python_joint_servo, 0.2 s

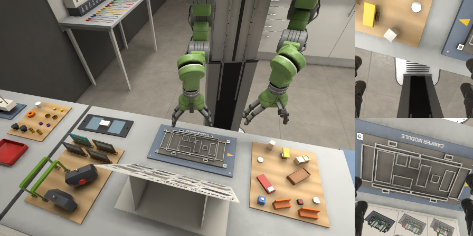R joints 8 -38 75 81 106 164 8, 392 -243 172, 0 0 -100, 0 100 0, 126, tips 18 -74 147, 18 74 147, -18 74 147, -18 -74 147. L joints -26 -40 89 62 122 145 -122, 387 48 172, 0 0 -100, 0 -100 0, 126, tips 18 74 147, 18 -74 147, -18 -74 147, -18 74 147. Torso joints 823. Base. Camera 913 -248 776, -66 -7 -74, -3 100 -6
right.servo_j([0.143, -0.663, 1.306, 1.415, 1.850, 2.857, 0.136])
right.gripper.move(0.126)
right.move_thumb(0.018, -0.074, 0.147)
right.move_index(0.018, 0.074, 0.147)
right.move_middle(-0.018, 0.074, 0.147)
right.move_ring(-0.018, -0.074, 0.147)
left.servo_j([-0.453, -0.706, 1.557, 1.089, 2.136, 2.527, -2.123])
left.gripper.move(0.126)
left.move_thumb(0.018, 0.074, 0.147)
left.move_index(0.018, -0.074, 0.147)
left.move_middle(-0.018, -0.074, 0.147)
left.move_ring(-0.018, 0.074, 0.147)
torso.move(0.823)
base.move(0.000, 0.000, 0.000)

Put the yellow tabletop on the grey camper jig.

right.servo_j([0.142, -0.679, 1.312, 1.430, 1.848, 2.858, 0.135])
left.servo_j([-0.456, -0.724, 1.563, 1.105, 2.134, 2.528, -2.121])
base.move(0.035, -0.012, 0.016)
